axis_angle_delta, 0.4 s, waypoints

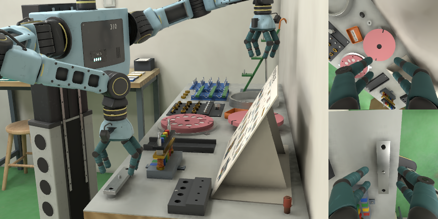R 328 -220 875, 0 0 -100, -94 -33 0, 60, tips 19 -38 131, 19 38 131, -19 38 131, -19 -38 131. L 483 401 1101, 0 0 -100, 94 -34 0, 44, tips 18 30 131, 19 -30 131, -19 -30 131, -19 30 131. Base. Camera 1009 -1029 1302, -53 81 -25, 84 54 -4

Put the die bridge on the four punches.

right position: -0.1 0.0 -0.7; gripper: 5.6; thumb: 0.0 0.6 0.0; index: 0.0 -0.6 0.0; middle: 0.0 -0.6 0.0; ring: 0.0 0.6 0.0
left position: 0.0 0.0 0.0; gripper: 4.4; thumb: 0.0 -0.1 0.0; index: 0.0 0.0 0.0; middle: 0.0 0.0 0.0; ring: 0.0 -0.1 0.0
base: 0.0 0.0 0.0
